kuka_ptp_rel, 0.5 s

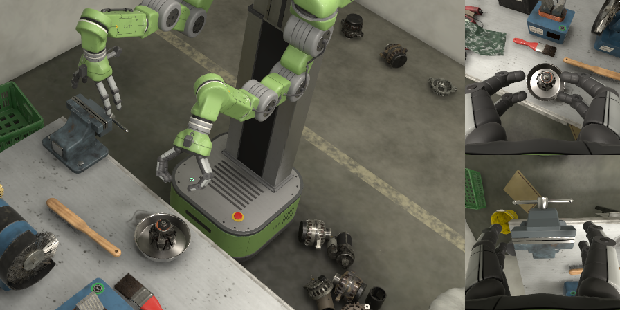R joints -8 46 68 4 105 165 23, 624 -122 164, 0 0 -100, 0 100 0, 126, tips 18 -74 147, 18 74 147, -18 74 147, -18 -74 147. L joints 4 19 70 47 25 -112 139, 711 296 203, 65 26 -71, 37 -93 0, 50, tips 18 33 132, 18 -33 132, -18 -33 132, -18 33 132. Torso joints 591. Camera 1573 1039 1596, -55 -38 -74, -67 74 12

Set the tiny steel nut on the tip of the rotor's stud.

END
